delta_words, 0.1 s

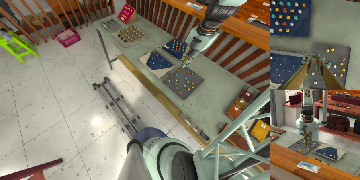R 372 523 492, 1 100 0, 62 -1 -78, 14. Camera 1457, 0 89 45, 100 0 0

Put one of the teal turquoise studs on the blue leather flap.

R left 35 up 6 away 28 tipaway 0 close 14
